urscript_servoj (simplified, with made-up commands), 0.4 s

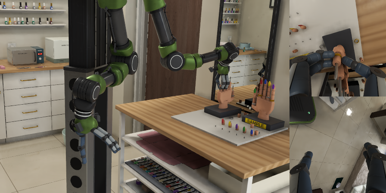R joints 86 -36 125 -10 -90 -86, 142 -371 102, 50 0 -87, 87 0 50, 126, tips 0 -75 146, 12 74 147, -12 74 147. L joints 44 14 89 -38 -97 -103, 384 593 160, 2 -4 -100, -61 79 -4, 15, tips 0 17 129, 12 -15 131, -12 -15 130. Torso joints 776. Base. Camera 708 -1375 637, -36 89 -27, 92 38 4
right: servoj([1.5048, -0.6286, 2.1865, -0.1721, -1.5696, -1.5029])
right: rq_move(0)
right: set_thumb([0.000, -0.075, 0.146])
right: set_index([0.012, 0.074, 0.147])
right: set_middle([-0.012, 0.074, 0.147])
left: servoj([0.7605, 0.2468, 1.5580, -0.6571, -1.6952, -1.8023])
left: rq_move(224)
left: set_thumb([0.000, 0.017, 0.129])
left: set_index([0.012, -0.015, 0.131])
left: set_middle([-0.012, -0.015, 0.130])
set_torso([0.776])
set_base([0.000, 0.000, 0.0000])

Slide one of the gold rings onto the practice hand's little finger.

left: servoj([0.7538, 0.2405, 1.5367, -0.6708, -1.6713, -1.7809])
left: rq_move(229)
left: set_thumb([0.000, 0.016, 0.129])
left: set_index([0.012, -0.014, 0.130])
left: set_middle([-0.012, -0.015, 0.131])
set_base([0.000, 0.000, -0.0001])
